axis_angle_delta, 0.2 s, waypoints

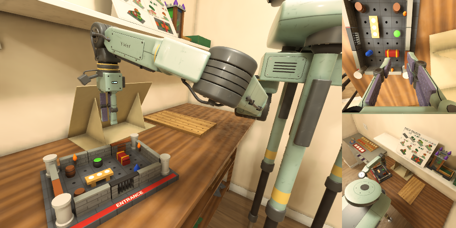R 649 291 182, 1 0 -100, 92 -38 1, 35. Base. Camera 254 662 355, 41 -87 -28, -90 -44 6

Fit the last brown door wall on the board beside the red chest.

position: -1.3 4.9 0.2; rotation: 0.81 0.58 0.03 0.5; gripper: 7.1
base: 0.0 0.0 0.0
